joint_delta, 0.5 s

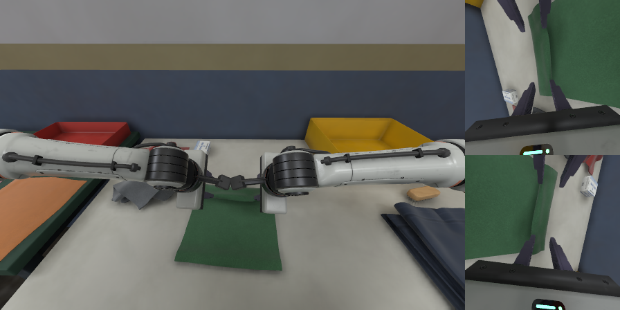R joints 96 32 -101 118 53 -76 4, 522 -79 62, 61 7 -79, 80 -5 60, 39. L joints 101 33 -106 116 55 -66 -2, 532 70 61, 59 -14 -79, -79 5 -60, 39. Torso joints 284. Base. Head 0 36. Camera 158 0 449, 81 0 -58, 0 -100 0

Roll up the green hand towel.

R523462548290797497281508 L517440545277825463252507 B500500500 E500500
